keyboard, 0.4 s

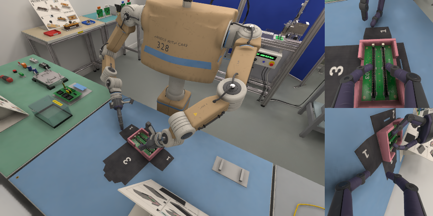R -170 645 520, 26 55 -79, 19 -83 -52, 37, tips 0 -29 147, 0 24 146. L -44 658 439, -46 79 41, 67 0 74, 28, tips 0 23 145, 0 -22 146. Base. Camera 682, 4 69 72, 100 -6 0

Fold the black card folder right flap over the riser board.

R> d5 r19 s2 k7 l2 x1 thumb 0 4 0 L> x15
